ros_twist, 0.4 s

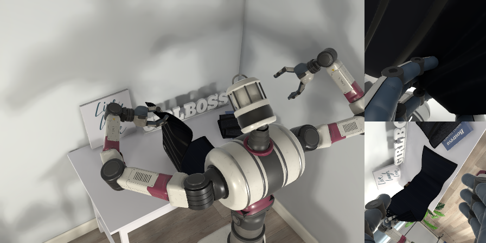R 378 -448 1233, 48 42 -76, -74 -26 -62, 98, tips 0 -59 146, 23 57 147, 0 57 147, -23 57 147. L 551 98 1158, -32 -90 -31, 43 -43 80, 0, tips 0 6 143, 23 7 143, 0 -10 150, -23 12 140. Camera -673 724 2370, 64 -38 -67, -52 -85 -2

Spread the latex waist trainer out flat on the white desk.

right_twist: {linear: {x: 0.000, y: 0.000, z: 0.000}, angular: {x: 0.00, y: 0.00, z: 0.00}}
right_gripper: {position: 0.099}
right_thumb: {thumb_x: 0.000, thumb_y: 0.000, thumb_z: 0.000}
right_index: {index_x: 0.000, index_y: 0.000, index_z: 0.000}
right_middle: {middle_x: 0.000, middle_y: 0.000, middle_z: 0.000}
right_ring: {ring_x: 0.000, ring_y: 0.000, ring_z: 0.000}
left_twist: {linear: {x: -0.005, y: 0.145, z: -0.163}, angular: {x: 0.19, y: -0.22, z: -0.16}}
left_gripper: {position: 0.000}
left_thumb: {thumb_x: 0.000, thumb_y: 0.000, thumb_z: 0.000}
left_index: {index_x: 0.000, index_y: 0.000, index_z: 0.000}
left_middle: {middle_x: 0.000, middle_y: 0.000, middle_z: 0.000}
left_ring: {ring_x: 0.000, ring_y: 0.000, ring_z: 0.000}
